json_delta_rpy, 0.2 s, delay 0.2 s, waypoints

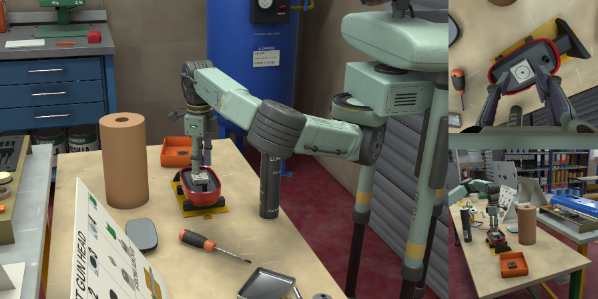R 597 -151 114, 0 0 -100, -48 -88 0, 50. Base. Camera 805 1086 690, -20 -90 -39, -98 21 1

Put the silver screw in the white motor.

{"arm": {"position": {"x": 0.0, "y": 0.0, "z": 2.0}, "rotation": {"roll": 0.0, "pitch": 0.0, "yaw": 26.5}, "grip": 0.41}, "base": {"forward": -0.1, "left": -0.1, "turn_left": 0.0}}
